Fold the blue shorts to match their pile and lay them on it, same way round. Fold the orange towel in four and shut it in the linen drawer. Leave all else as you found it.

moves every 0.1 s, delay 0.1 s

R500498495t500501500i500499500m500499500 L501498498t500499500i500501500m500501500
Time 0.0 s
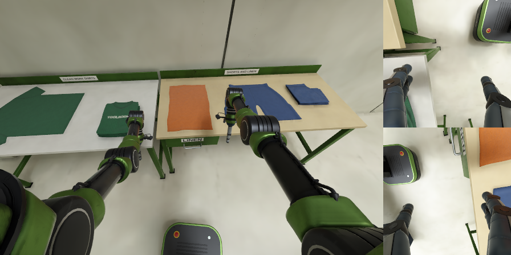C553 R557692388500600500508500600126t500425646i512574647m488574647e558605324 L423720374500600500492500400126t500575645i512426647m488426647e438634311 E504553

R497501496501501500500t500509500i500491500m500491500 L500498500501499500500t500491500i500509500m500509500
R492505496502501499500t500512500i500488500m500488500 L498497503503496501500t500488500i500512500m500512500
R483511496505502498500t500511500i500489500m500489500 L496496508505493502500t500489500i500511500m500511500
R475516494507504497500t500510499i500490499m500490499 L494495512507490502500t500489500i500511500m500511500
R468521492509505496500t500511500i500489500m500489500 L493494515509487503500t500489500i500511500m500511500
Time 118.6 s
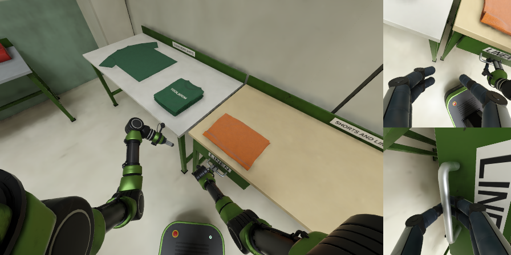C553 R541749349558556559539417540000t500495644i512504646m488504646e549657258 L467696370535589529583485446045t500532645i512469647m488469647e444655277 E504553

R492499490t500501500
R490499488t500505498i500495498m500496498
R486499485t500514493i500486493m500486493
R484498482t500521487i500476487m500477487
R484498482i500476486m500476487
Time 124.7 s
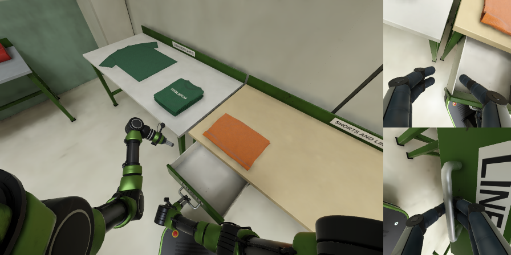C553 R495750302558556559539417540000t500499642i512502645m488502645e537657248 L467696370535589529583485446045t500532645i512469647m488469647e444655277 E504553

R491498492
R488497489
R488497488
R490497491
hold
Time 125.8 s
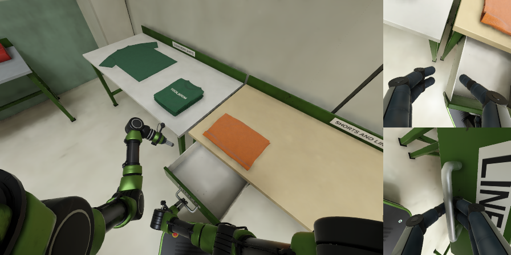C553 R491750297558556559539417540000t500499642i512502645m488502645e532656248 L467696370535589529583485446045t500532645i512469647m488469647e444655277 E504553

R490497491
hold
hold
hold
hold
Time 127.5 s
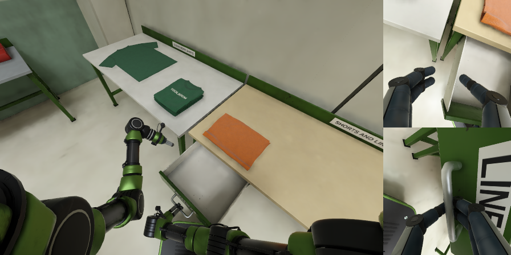C553 R484750291558556559539417540000t500499642i512502645m488502645e527654247 L467696370535589529583485446045t500532645i512469647m488469647e444655277 E504553

R487497489
R490497491
hold
hold
hold
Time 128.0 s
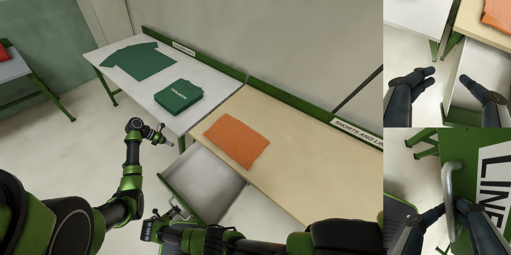C553 R482750288558556559539417540000t500499642i512502645m488502645e524653247 L467696370535589529583485446045t500532645i512469647m488469647e444655277 E504553

R494497495
R490497492
R487497489
R487497488
R490497491
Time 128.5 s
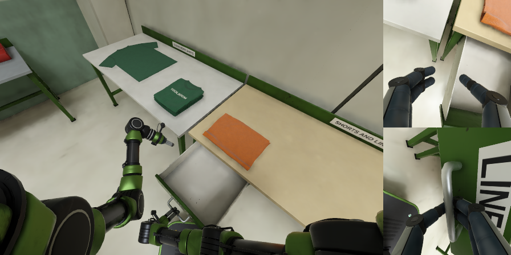C553 R479750286558556559539417540000t500499642i512502645m488502645e521652247 L467696370535589529583485446045t500532645i512469647m488469647e444655277 E504553

hold
hold
hold
R493497495
R490497491
R487497488
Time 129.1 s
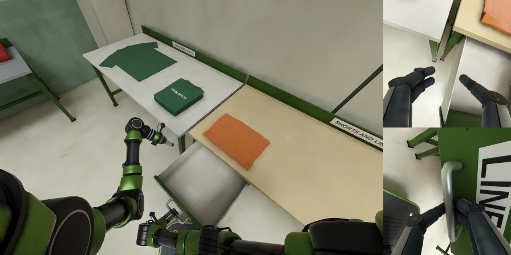C553 R477750284558556559539417540000t500499642i512502645m488502645e518651246 L467696370535589529583485446045t500532645i512469647m488469647e444655277 E504553

R487497488
R490497491
R493497495
hold
hold
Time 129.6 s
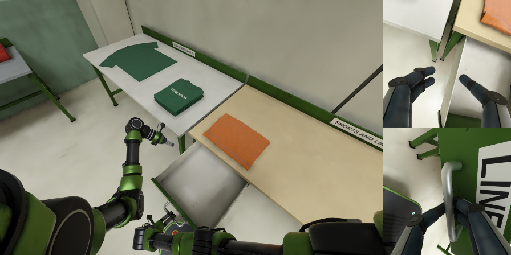C553 R475750281558555559538417540000t500499642i512502645m488502645e515649246 L467696370535589529583485446045t500532645i512469647m488469647e444655277 E504553

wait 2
Rt500510495i500491496m500491496
Rt500499500i500499500m500499500
Rt500498500i500501500m500501500
Rt500495501i500505500m500505500
R497498499t500485502i500514500m500514500
Rt500475502i500524499m500520499
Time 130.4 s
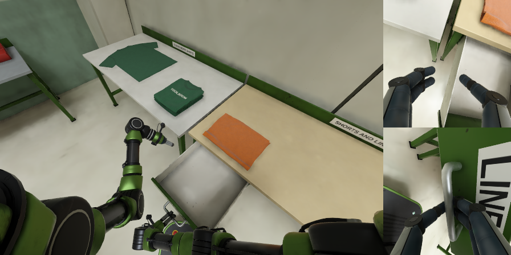C553 R474749281558556559539417540000t500492644i512508646m488508646e515649246 L467696370535589529583485446045t500532645i512469647m488469647e444655277 E504553

Rt500469501i500530498m500529499
Rt500479501i500523500m500523500
Ri500512500m500514500
Ri500504501m500505501
Ri500500501
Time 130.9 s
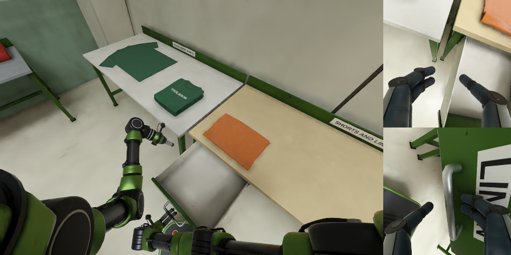C553 R474749281558556559539417540055t500464646i512536646m488536646e515649246 L467696370535589529583485446045t500532645i512469647m488469647e444655278 E504553

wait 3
R502499500
hold
hold
R502500500
hold
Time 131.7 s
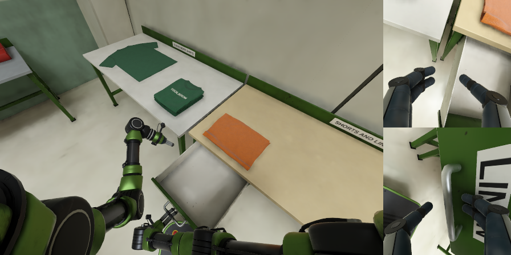C553 R474749282558556559539417540055t500464646i512536647m488536647e515649246 L467696370535589529583485446045t500532645i512469647m488469647e444655278 E504553

R502500500
R501499499
R500497498
R498496496
R496494494
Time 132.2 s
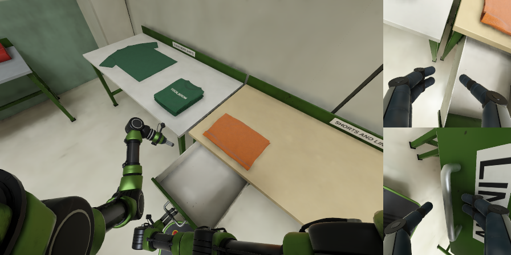C553 R474749281558556559539417540055t500464646i512536647m488536647e516649246 L467696370535589529583485446045t500532645i512469647m488469647e445655278 E504553

R494493493
R493491492
R493491491
R493491492
R494493493
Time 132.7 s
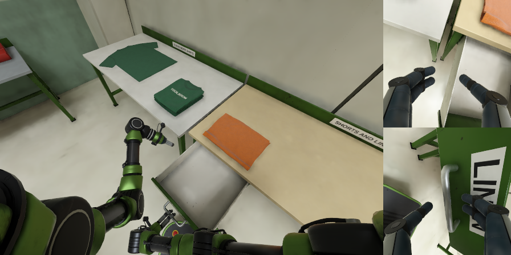C553 R471745278558556559539417540055t500464646i512536647m488536647e515649244 L467696370535589529583485446045t500532645i512469647m488469647e445655278 E504553

R496494494
R497496496
hold
hold
hold
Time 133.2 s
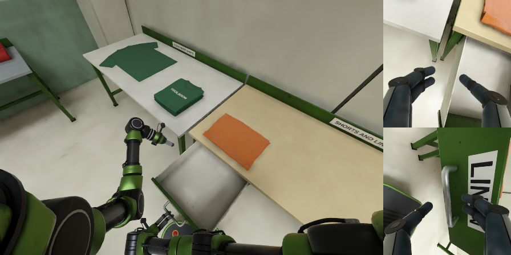C553 R470744277558556559539417540055t500464646i512536647m488536647e515649244 L467696370535589529583485446045t500532645i512469647m488469647e445655278 E504553

R501499499
R501494499e500495500 L501494499e500495501
R501486499e500487500 L501486499e500487501
R501477499e501479500 L501477499e500479501
R501472499e502476500 L501472499e500474501
R501472499e501474500 L501471499e500473501
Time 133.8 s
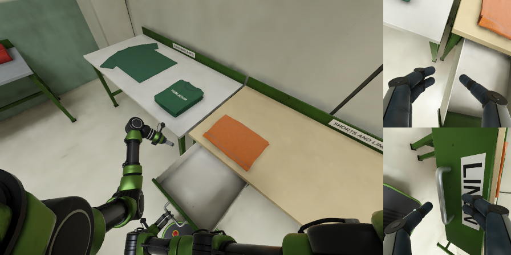C553 R470743277558556559539417540055t500464646i512536647m488536647e516649244 L467695370535589529583485446045t500532645i512469647m488469647e445655278 E504553

R501477499e497473500 L501476499e500475501
R501486499e496481500 L501485499e500483500
hold
hold
hold
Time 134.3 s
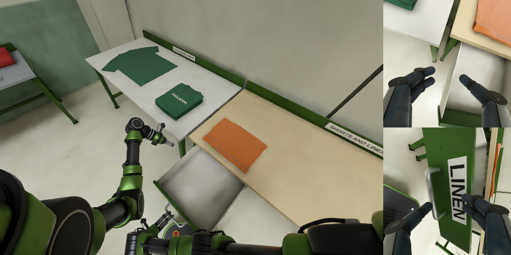C553 R470744277558556559539417540055t500464646i512536647m488536647e515649244 L467696370535589529583485446045t500532645i512469647m488469647e445655278 E504553

hold
R504494495500500501500t500497500i500502500m500502500 Lt500502500i500497500m500497500
R509489489499500502500i500503500 Lt500508500i500492500m500492500
R517482483498501504500
R523475479497501505500
R529468478496502506500 Lt500502500
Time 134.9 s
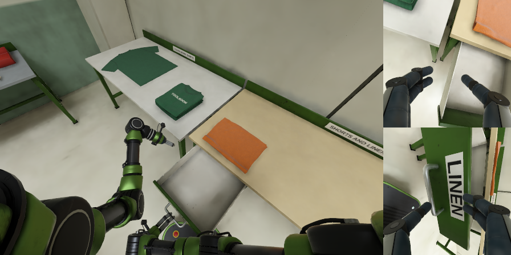C553 R473740273556559558542419541060t500461646i512538647m488538647e529655242 L467696370535589529583485446058t500538645i512463647m488463647e445655278 E504553

R534463480495502507500
R536460489495503509500
R536459501496503511500
R535461516499505513500
R535466527501506513500
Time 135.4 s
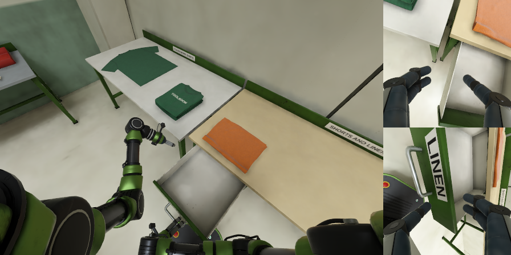C553 R486724268549570552554429545060t500461646i512538647m488538647e556660240 L467696370535589529583485446060t500539645i512462647m488462647e444655278 E504553

R536472534502506513500
R536476537503506512500
R536479539503505512500
R536481540503506511500
R536483541504508511500 L503500499499501501500
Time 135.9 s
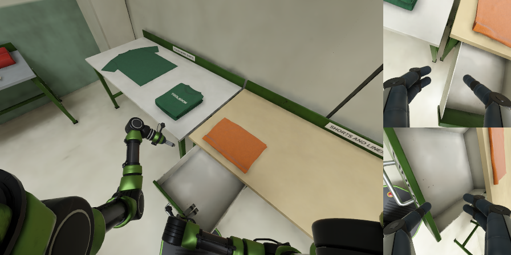C553 R503712285538579549572442538060t500461646i512538647m488538647e575658233 L467696370535589529583485446060t500539645i512462647m488462647e444655278 E504553

R535485542504511512500 L507500499499502501500
R534486543504513512500 L516502500498502502500
R533487544504514512500 L524504500498503503500
R532488544504514512500 L532505499498503503500
R532490544504514512500 L536505499498503503500
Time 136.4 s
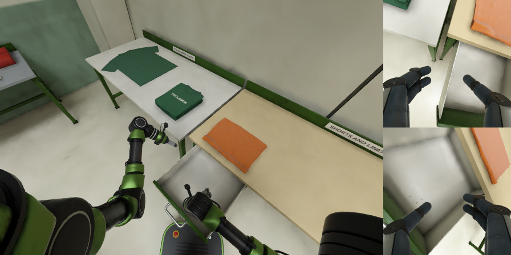C553 R516707303532582546586454522060t500461646i512538647m488538647e576656222 L473697370533591526582486444060t500539645i512462647m488462647e446654280 E504553

R533492543504514512500 L537505498498503503500
R533493542503514512500 L536506498498503503500
R531495538501513513500 L533505497498503502500
R529496533499512515500 L529504496499503502500
R528496530497512516500 L527504495499502502500
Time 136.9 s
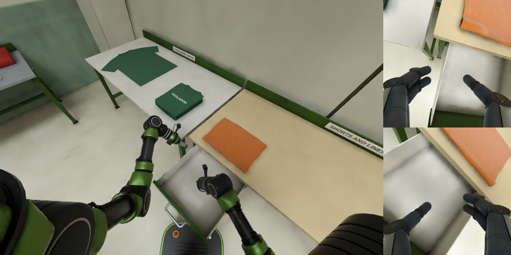C553 R530704321525587543596471502060t500461646i512538647m488538647e566657219 L488700369530593522580488441060t500539645i512462647m488462647e451654282 E504553

R528497529496512517500 L527504494499502503500
R529497530496512517500 L528503494499503503500
R529497530496511517500 L529503493499503503500
R530497530496511517500 L530504493499503503500
R530498530496511516500 L530504492499503503500
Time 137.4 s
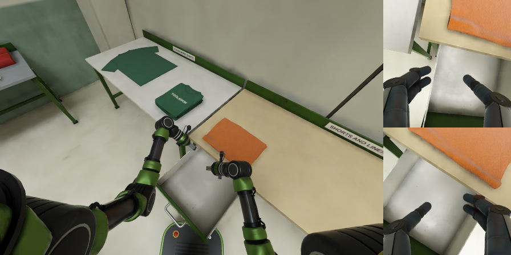C553 R542703334508594534599497486060t500461646i512538647m488538647e558659228 L500701367527594519578490438060t500539645i512462647m488462647e455653283 E504553

R530498530496512516500 L530504491499503502500
R530498530496512516500 L530503490499503502500
R530498530496512516500 L530504489499503502500
R530499531496513514500 L530504488499503503500
R532500535495514509500 L532504487500503503500
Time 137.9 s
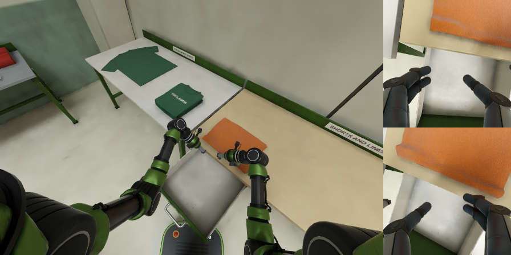C553 R554703347490596528593519468060t500461646i512538647m488538647e559660243 L513704363524596516576492435060t500539645i512462647m488462647e460652284 E504553

R534501539494516503500 L535504484500503503500
R535502542493516500500 L537504482500504503500
R535503542492517498500 L537504481500504503500
R535505542492517498500 L537504480500504504500
R534506542493517498500 L536504479500504504500
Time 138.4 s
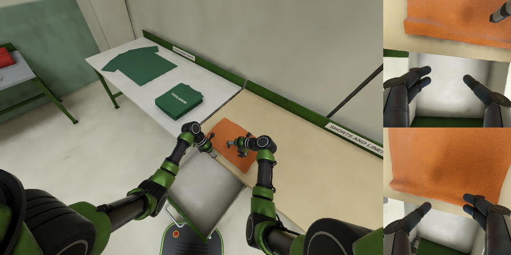C553 R569704365491598520581519445060t500461646i512538647m488538647e565657263 L528706356519597515572496431060t500539645i512462647m488462647e466651283 E504553

R532506540494515498500 L534503479500504503500
R529505536494514498500 L531503480500503502500
R523504528495511498500 L524502483500502502500
R517503521496509498500 L518501486500502502500
R509502512 L510500491
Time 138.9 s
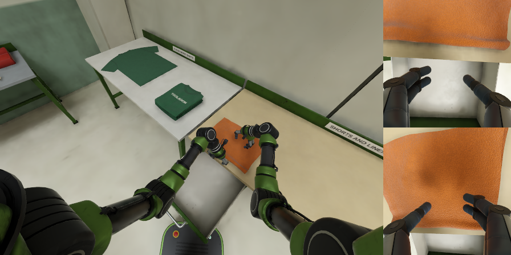C553 R582707380496599511568511428060t500461646i512538647m488538647e570650279 L542708348515598514569500428060t500539645i512462647m488462647e472650282 E504553

hold
hold
hold
hold
hold
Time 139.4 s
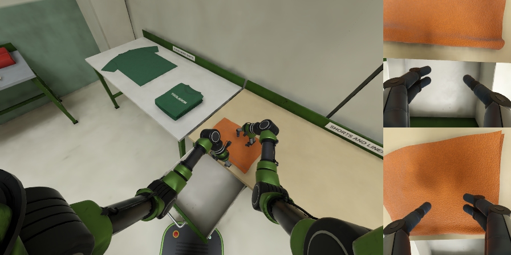C553 R584708383497599510566509426060t500461646i512538647m488538647e571649281 L544708347514598514568500427060t500539645i512462647m488462647e472650282 E504553

R498498499
hold
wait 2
B501499500
B507493503
B518484508
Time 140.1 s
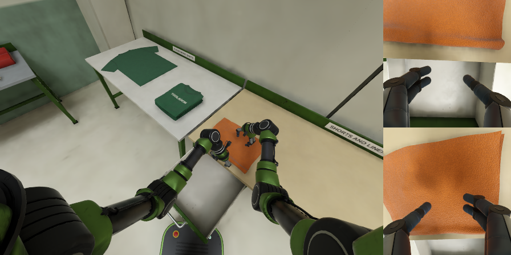C553 R584707383498599511566509426060t500461646i512538647m488538647e572649282 L544708347515598514568500427060t500539645i512462647m488462647e474650283 E504553

B529474513
B536468516
B539465517
B536468515
B527475512
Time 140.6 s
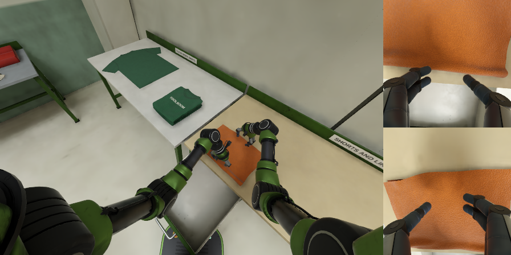C553 R583709382497599510566509426060t500461646i512538647m488538647e569649280 L543708346514598513568500427060t500539645i512462647m488462647e471649281 E504553

B515486507
hold
hold
hold
hold
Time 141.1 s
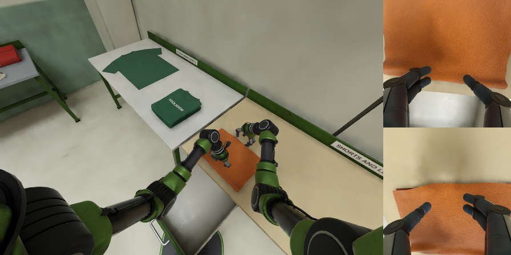C553 R584707383498599511566509426060t500461646i512538647m488538647e572649282 L544707347515598514568500427060t500539645i512462647m488462647e473650283 E504553

hold
hold
hold
hold
hold
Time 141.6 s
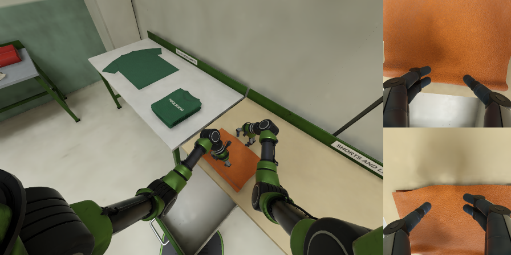C553 R584708382497599510566509426060t500461646i512538647m488538647e570649280 L544708346514598513568500427060t500539645i512462647m488462647e472650281 E504553

hold
hold
hold
R500503500499500500500 L500503500499500501500
R499506499 L499506499
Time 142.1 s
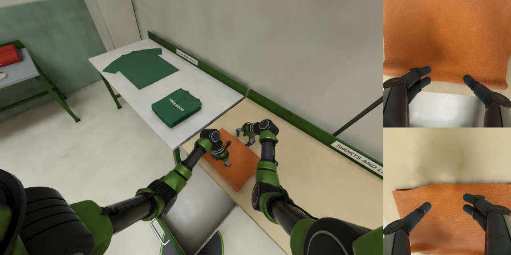C553 R584708383497599510566509426060t500461646i512538647m488538647e571649281 L544708347514598513568500427060t500539645i512462647m488462647e473650282 E504553

R499511499498500499500 L499511499498501503500
R499514499497500499500 L500515499497501504500
R499518499496501499500 L500519499495502505500
R500521499495501499500 L501521500495502505500
R500522499495500498500 L501521500495502505500
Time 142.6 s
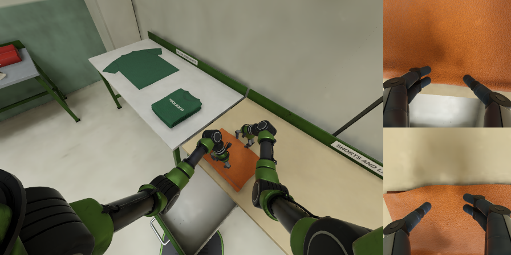C553 R584715382498600505566505425060t500461646i512538647m488538647e571647284 L544715347509599508567500426060t500539645i512462647m488462647e476646287 E504553

R500519500496500498500 L501519500496501505500
R499515499497500499500 L500515499497501504500
R499510499 L499510499498501503500
R499505499499500500500 L499505499
hold
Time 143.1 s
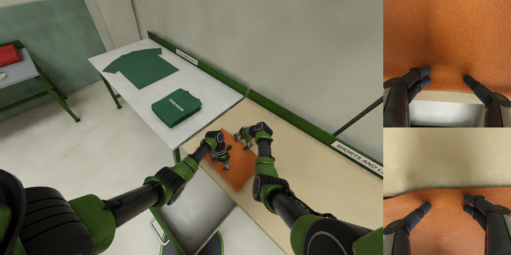C553 R584722382500600500566500425060t500461646i512538647m488538647e572645288 L544722347503600503566500425060t500539645i512462647m488462647e481642292 E504553

L499500499
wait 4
L498499499
hold
L498500499
hold
hold
hold
R499501499 L499501499
R499503499 L499503499
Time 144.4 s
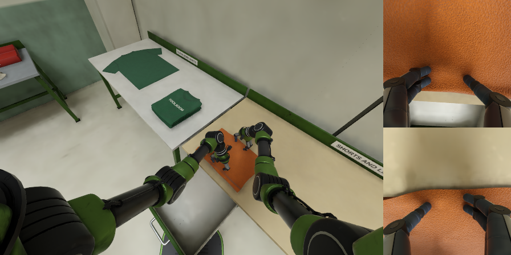C553 R584722383500600500566500425060t500461646i512538647m488538647e572645288 L544722347503600503566500425060t500539645i512462647m488462647e481642292 E504553

R499505499 L499505499
R499505499 L499505499
hold
R499504499 L498504499
L498504499499500500500
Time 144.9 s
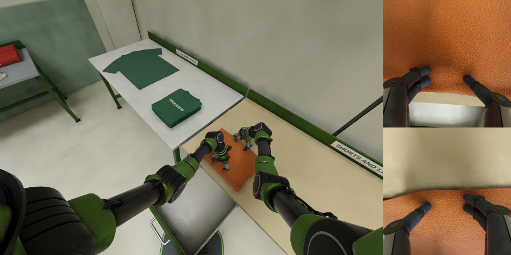C553 R585723383500600500566500425060t500461646i512538647m488538647e573644290 L545723348503600503566501425060t500539645i512462647m488462647e482641293 E504553

hold
Lm500499500
R499504498500500500500
Rt500499500
Rm500501500
R499503498t500505500i500495500m500495500 Lt500495500i500505500m500505500
L499503499
hold
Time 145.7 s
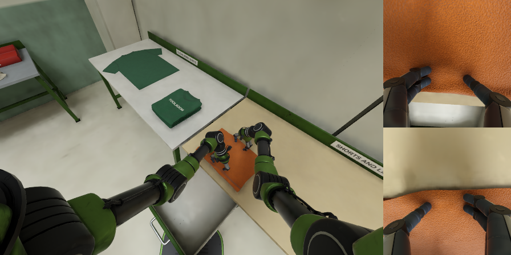C553 R584723383500600500566500425055t500464646i512536646m488536646e572644290 L545723348503600503566500425056t500537645i512464646m488464646e482641294 E504553

Rt500505500i500495500m500495500 Lt500495500i500505500m500505500
Rt500505500i500495500m500495500 Lt500495500i500505500
Rt500505500m500495500
Rt500505500i500495500m500495500 Lt500495500i500505500m500504501
Rt500505500m500495500 Lt500495500i500505500m500504501
Rt500505500i500495500m500495500
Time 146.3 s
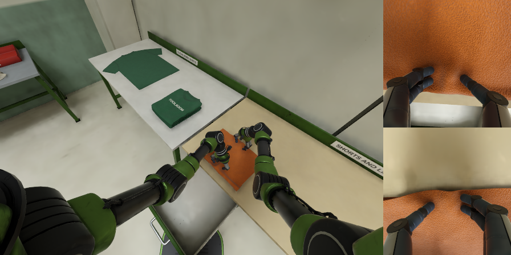C553 R584723383500600500566500425046t500468646i512532646m488532646e572644290 L545723348503600503566500425047t500532645i512468646m488467646e482641294 E504553

R499503499t500505500m500495500 L498503498t500495500i500505500m500505500
Rt500505500i500496500m500495500 Lt500495500i500505500m500505500
Rt500505500i500496500 Lm500505500
Rt500505500i500496500m500495500 Lt500495500i500505500m500505500
Rt500505500i500496500 Lt500495500i500505500
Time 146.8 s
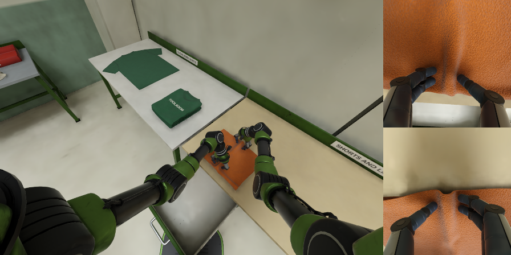C553 R584723383500600500566500425036t500474646i512527646m488527646e572644290 L545723348503600503566500425037t500527645i512473646m488472646e482641294 E504553

Rt500505500i500496501m500496501 Lm500504500
Rt500505500i500496501m500496501 Lt500495500i500505500m500504500
Rt500505500i500496500m500495500 Lt500495500m500504500
R499503498t500505500i500495500m500494500 Li500505500m500504500
Rt500505500i500495500m500494500 Lt500495500i500505500m500504500
